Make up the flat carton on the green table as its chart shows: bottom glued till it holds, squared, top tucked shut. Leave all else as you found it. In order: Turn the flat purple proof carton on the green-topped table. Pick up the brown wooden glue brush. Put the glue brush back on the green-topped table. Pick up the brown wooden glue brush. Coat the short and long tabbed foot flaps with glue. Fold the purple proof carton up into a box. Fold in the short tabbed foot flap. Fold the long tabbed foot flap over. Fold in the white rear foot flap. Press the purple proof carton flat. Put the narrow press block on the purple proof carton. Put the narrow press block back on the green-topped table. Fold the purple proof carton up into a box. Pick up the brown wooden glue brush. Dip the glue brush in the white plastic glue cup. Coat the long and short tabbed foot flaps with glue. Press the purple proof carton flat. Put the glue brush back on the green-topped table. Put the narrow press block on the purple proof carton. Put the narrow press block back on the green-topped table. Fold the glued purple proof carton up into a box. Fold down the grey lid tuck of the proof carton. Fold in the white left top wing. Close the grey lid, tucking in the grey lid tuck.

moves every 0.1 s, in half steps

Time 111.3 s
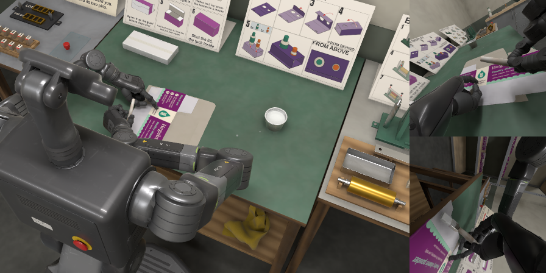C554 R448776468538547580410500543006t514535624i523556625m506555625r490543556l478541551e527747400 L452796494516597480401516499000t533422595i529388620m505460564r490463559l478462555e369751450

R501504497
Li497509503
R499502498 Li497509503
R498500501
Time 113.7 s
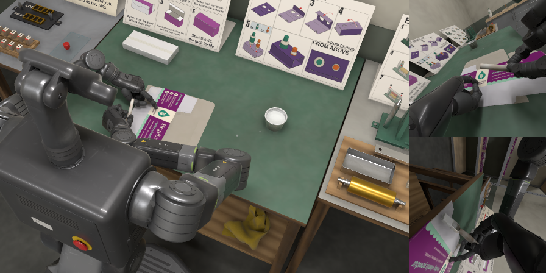C554 R447777469538547580410500543005t514535624i523556625m506555625r490543556l478541551e526748400 L452796494516597480401517499000t533422595i529390622m505460564r490463559l478462555e369751450

R496500502 Li498508502
R496500502
hold
hold
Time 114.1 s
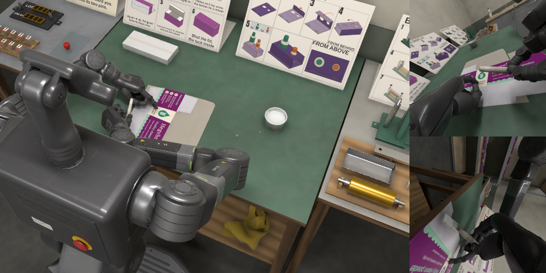C554 R446778469538547580410500543005t514535624i523556625m506555625r490543556l478541551e525748401 L452796494516597480401516499000t533422595i529390621m505460564r490463559l478462555e369751450

R505498497
R507498497
R510498498
R508498498
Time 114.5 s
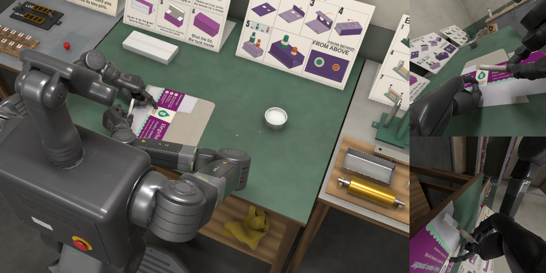C554 R447778469538547580410500543005t514535624i523556625m506555625r490543556l478541551e526748400 L452796494516597480401516499000t533422595i529390621m505460564r490463559l478462555e369751450

R508498498
R507498497
hold
R502500499
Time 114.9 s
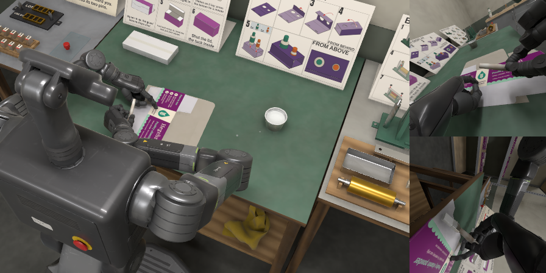C554 R448778469538547580410500543005t514535624i523556625m506555625r490543556l478541551e527748400 L452796494516597480401516499000t533422595i529390621m505460564r490463559l478462555e369751450

R496500502
R495500503
R495498503
R496498502
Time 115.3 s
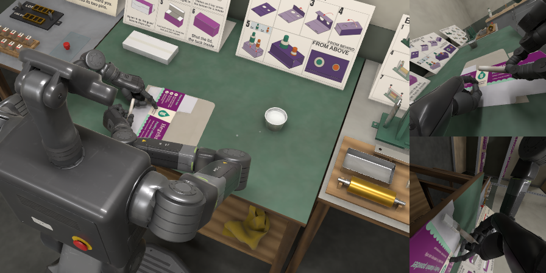C554 R447778470538547580410500543005t514535624i523556625m506555625r490543556l478541551e526748400 L452796494516597480401516499000t533422595i529390621m505460564r490463559l478462555e369751450

R496498502
hold
hold
hold
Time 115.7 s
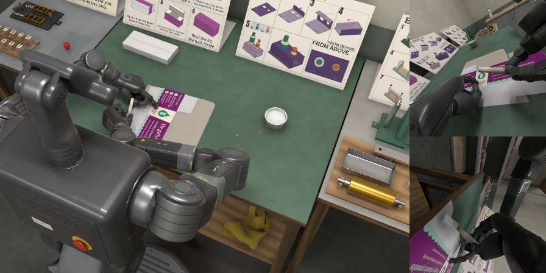C554 R446778470538547580410500543005t514535624i523556625m506555625r490543556l478541551e525748401 L452796494516597480401516499000t533422595i529390621m505460564r490463559l478462555e369751450

R500498496
R498498492e502496504
R499498489
R500498491
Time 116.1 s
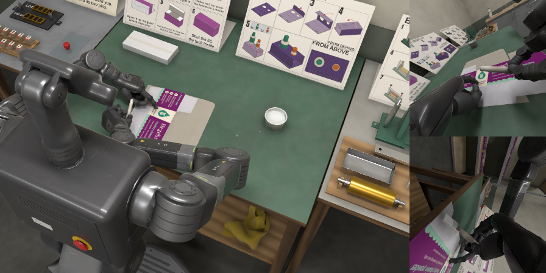C554 R446778469538547580410500543005t514535624i523556625m506555625r490543556l478541551e526748401 L452796494516597480401516499000t533422595i529390621m505460564r490463559l478462555e369751450

R500498491
R500500491
R498498492
R500498491
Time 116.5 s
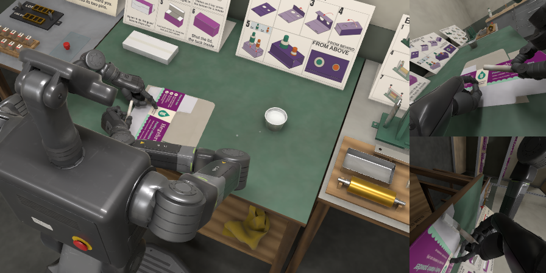C554 R446778467538547580410500543005t514535624i523556625m506555625r490543556l478541551e526748400 L452796494516597480401516499000t533422595i529390621m505460564r490463559l478462555e369751450

R499498494
hold
hold
hold
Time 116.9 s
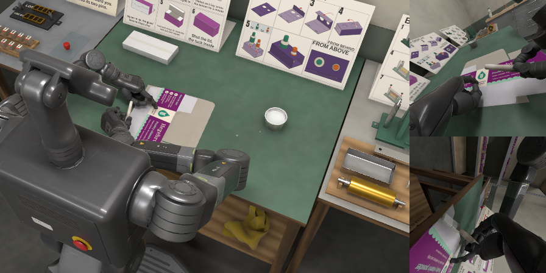C554 R446778467538547580410500543005t514535624i523556625m506555625r490543556l478541551e526748400 L452796494516597480401516499000t533422595i529390621m505460564r490463559l478462555e369751450

R502492499 Li499507503
R502486504
R502486523
R504494540t503508498m500497499
